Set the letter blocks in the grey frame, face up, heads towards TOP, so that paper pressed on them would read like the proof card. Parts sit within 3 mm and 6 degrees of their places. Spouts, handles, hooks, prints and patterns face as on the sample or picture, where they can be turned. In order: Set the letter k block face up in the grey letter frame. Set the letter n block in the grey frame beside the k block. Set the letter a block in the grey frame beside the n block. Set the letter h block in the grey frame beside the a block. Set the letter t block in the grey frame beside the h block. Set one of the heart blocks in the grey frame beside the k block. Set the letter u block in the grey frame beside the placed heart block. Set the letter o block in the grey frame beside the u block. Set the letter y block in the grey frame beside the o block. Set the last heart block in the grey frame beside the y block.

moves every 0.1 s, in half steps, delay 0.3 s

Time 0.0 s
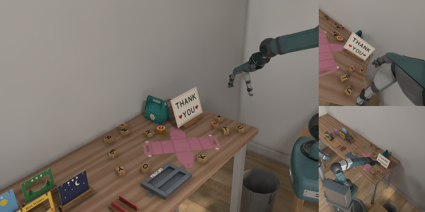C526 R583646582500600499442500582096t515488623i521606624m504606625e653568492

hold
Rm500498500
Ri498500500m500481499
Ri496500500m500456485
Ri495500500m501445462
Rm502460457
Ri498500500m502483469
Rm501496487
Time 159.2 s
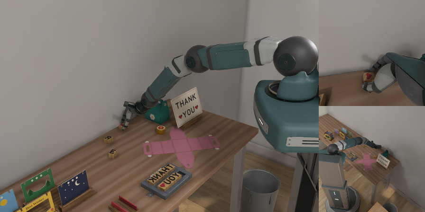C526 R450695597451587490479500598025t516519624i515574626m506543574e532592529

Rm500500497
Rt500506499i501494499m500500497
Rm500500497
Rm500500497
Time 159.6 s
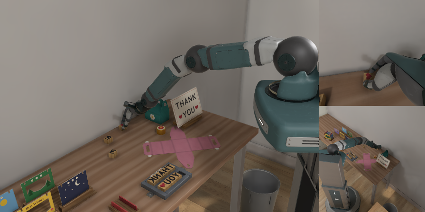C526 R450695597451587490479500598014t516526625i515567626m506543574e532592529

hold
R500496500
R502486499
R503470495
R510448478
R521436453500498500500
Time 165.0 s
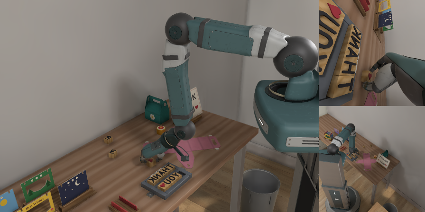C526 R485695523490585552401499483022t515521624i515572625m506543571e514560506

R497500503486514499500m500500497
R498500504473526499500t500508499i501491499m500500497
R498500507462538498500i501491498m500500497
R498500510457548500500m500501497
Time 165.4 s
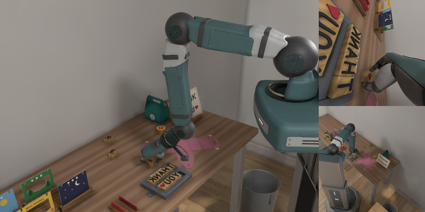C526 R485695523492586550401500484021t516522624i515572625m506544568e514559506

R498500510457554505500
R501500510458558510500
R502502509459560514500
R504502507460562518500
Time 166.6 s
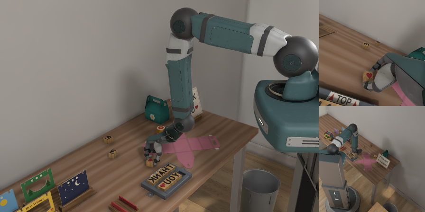C526 R485695524475595481440500580020t515523624i515570625m506545563e519558513

R496498498513474481500t500497500
R494496500519466479500
R496496498518466482500t500506500i499496500m500499511
R496498498511478488500i499491500
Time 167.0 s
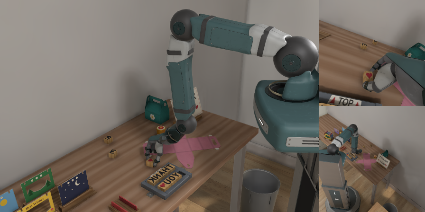C526 R486695524471594480443500582022t515522625i516572625m506545563e518558513

Rt500506500i500496500
R500500500t500501500i501500500m500500503
R500500500500500500500t501505499i501497499
R500500500t501508498i501492498m500500497
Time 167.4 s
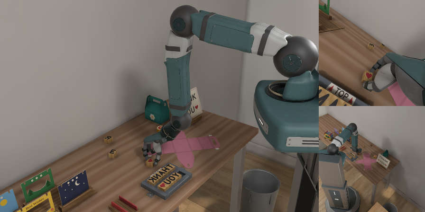C526 R485695524489599488426500567018t515524625i515570625m506543571e518555512

hold
Rm500500497
Rm500500497
Rm500500497
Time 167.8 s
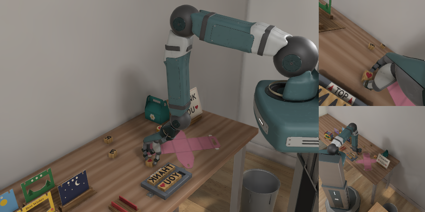C526 R485694524489599488425500566016t515526625i516570625m506543574e518555512

Rm500500497
Rt500505499i500494499
Rt500502500i500498500m500500501
R499498498502498499500t500499500i500501500
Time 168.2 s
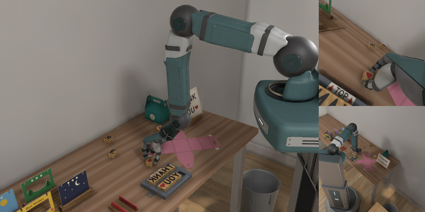C526 R485695524489599488425500566015t516526624i516569625m506544568e518555512

R497498497505490496500t500497500i500503500
R496500495509482492500t500497500
R495500497513478491500
R495500497512478492500t500497500m500500503
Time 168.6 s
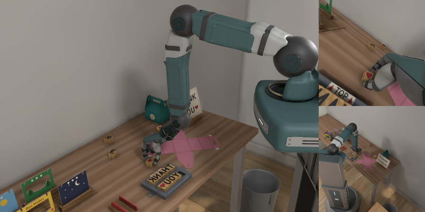C526 R485694524490599488424500565017t515525624i515570625m506544569e518555512

R497498497508486493500m500500504
Rm500500504
R500500500i500501500
Rt500505500i500496500m500500502
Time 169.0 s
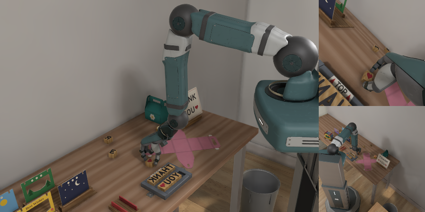C526 R484694523497600496415500553021t515522624i515572625m506544571e518554510

hold
Rt500505500i500496500
Rt500504500i500496500
Rt500501500i500499500
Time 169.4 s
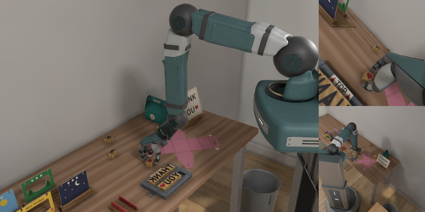C526 R484694523498600496415500553021t515522624i515572625m506543574e518554510

Rt500503499i500497499m500500498
Rm500500497
Rt500505499i500495499m500500497
Rm500500497
Rm500500497
hold
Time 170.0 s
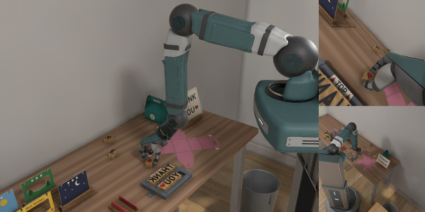C526 R484694523498600496415500553016t515526624i515569625m506544572e518554510

Rt500506499i501494499
R500500500497506503500t500508499i501492499m500500498
R501502502492514507500m500500497
R503502503486524512500m500500497
R504502502483530514500t501508498i501492498m500500497
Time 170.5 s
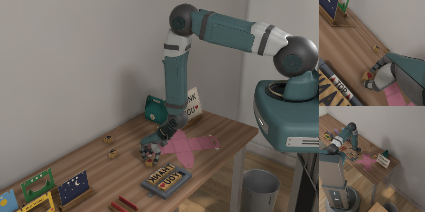C526 R484694523498600496415500553015t515526624i515569625m506544569e518554510

R504504502485526513500
R503502503489518509500t501506499i501494499
R501502502495510504500t500502500i500498500m500500501
R501500502i500499500m500500510
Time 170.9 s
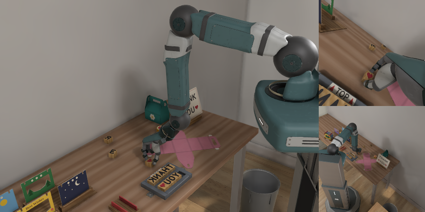C526 R484694523488599487426500567015t515527624i515568625m507544565e518555511

R500500500503494497500t501506499i501494499m500500508
R499500498508488493500t501509498i501491498m500501502
R499500498505490493500m500500497
Rt500509498i501491498
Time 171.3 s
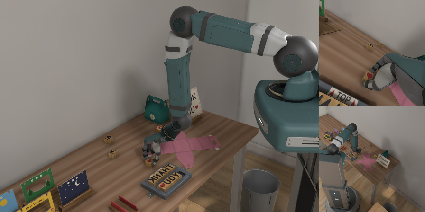C526 R484694524485598485430500571015t515526625i515569626m507543570e518556512

Rm500500497
Rm500500497
R500498500
R500486500t501509498m500500497
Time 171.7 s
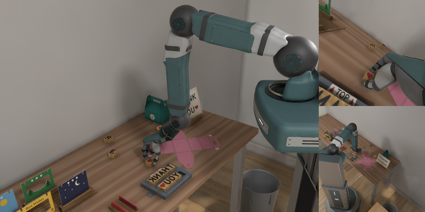C526 R484694523489599487426500567014t515527625i515569625m507543569e518555511

R503470497
R518450487
R537436476m500501498
R564448458498500501500
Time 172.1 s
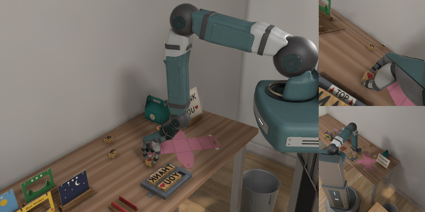C526 R484693523489599487426500567014t515527625i515569625m507543566e518554511

R585472443
R593490436498500501500
R591500438498500501500
R575510449498500501500
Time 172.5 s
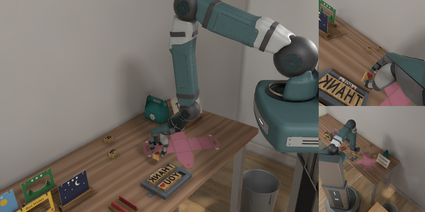C526 R495682517488598487426500567015t515527625i515569625m507544563e521543509

R551518464
R526524481
R509526492
R502518499
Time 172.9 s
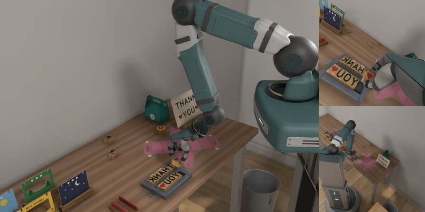C526 R512682506487598486426500567015t515527625i515569625m507545563e520546509

R500506500
hold
hold
hold
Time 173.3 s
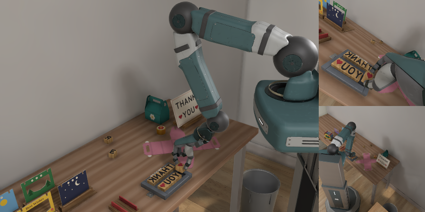C526 R514686504487598486426500567015t515527625i515569625m507545563e518552509

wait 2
R500506497498504501500
R500510494494506502500
R498512494
R496510495
R497506497500498500500
R499502496
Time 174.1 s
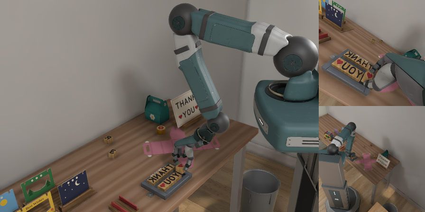C526 R514687503486598484427501569015t515527625i515569625m507545563e517554509

R499504498
R500506500
R500508500
R500510500
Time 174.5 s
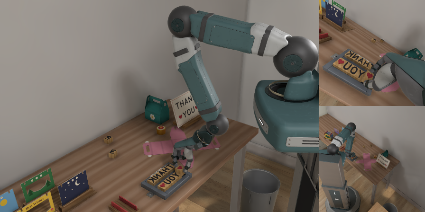C526 R514689503486598484427501568015t515527624i515569625m507545563e517555508

R501514502
R501516502
R503512500
hold
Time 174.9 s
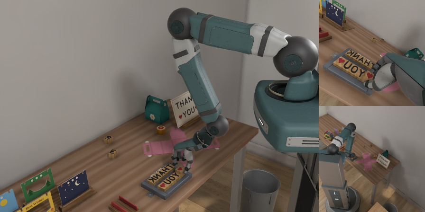C526 R514690503486598484427501568015t515527624i515569625m507545563e516557509

hold
Rt500506499i501493499
Rt500502500i500498500
R500500500t500499500i500501500
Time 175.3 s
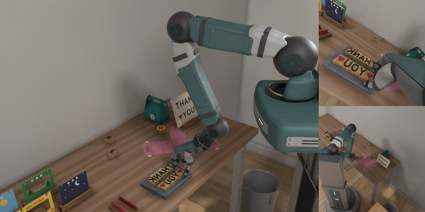C526 R514692503486598484427501569015t515527624i515569625m507545563e516559509

Rt500497500i500503500
Rt500496500i500504500
hold
Rt500497500i500500499m500499504
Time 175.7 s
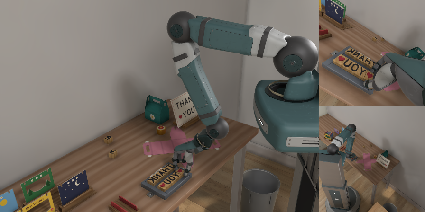C526 R514693503486598484427501569016t515526625i515570626m507545563e516559509

Rm500499506
Ri500499500m500500507
Rt501499500m500500506
R500498500m499500505
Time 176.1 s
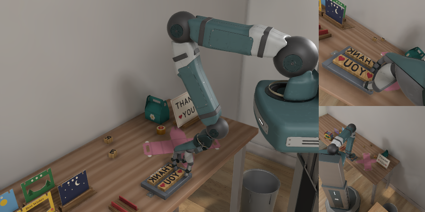C526 R514693503486598484427501569021t514523625i515574626m507544563e516559509

R502498499
R502494499m500500502
R502484499
R500468500t500495500i500505500
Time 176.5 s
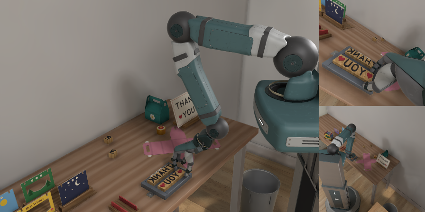C526 R514692503486598484427501569022t515521625i515573626m507543572e516559509

R495442507500502500500t500491500i500509500
R489418515
R479406528500504500500
R473408539500506500500
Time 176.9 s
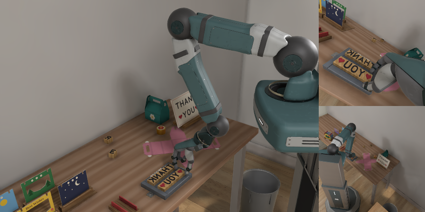C526 R514689503486598484427501569023t515520625i515574626m507543574e517556509

R468428546500508500500t500499500
R467454547500508500500
R470480542500506500500
R476496531500504500500
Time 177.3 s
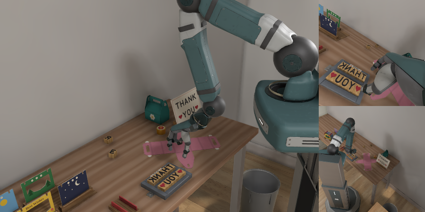C526 R510671508485598484429501571035t515513625i515582626m507543574e525533507

R487510519
R497516508
R500512503
hold
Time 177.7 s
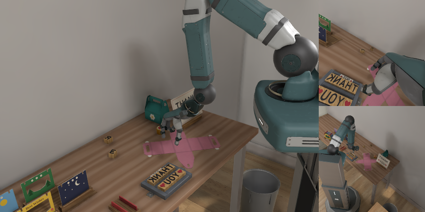C526 R504665516485598485433501574036t515512625i515582626m507543574e530526507

hold
hold
hold
hold
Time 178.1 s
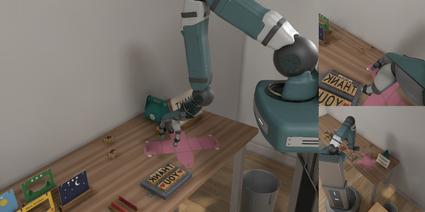C526 R503667517485598485433501574036t515512625i515582626m507543574e529528509

R500500500
hold
hold
hold
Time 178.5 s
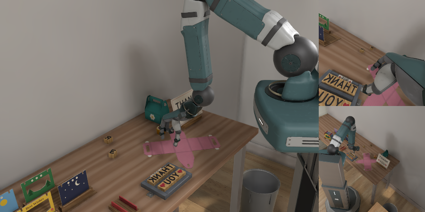C526 R503667517485598485433501574036t515512625i515582626m507543574e529528509

hold
hold
hold
hold
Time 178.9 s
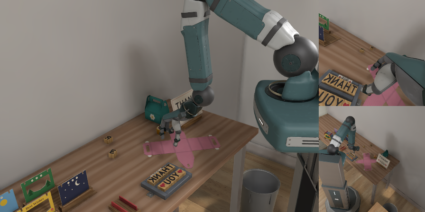C526 R503667517485598485433501574036t515512625i515582626m507543574e529528509

done
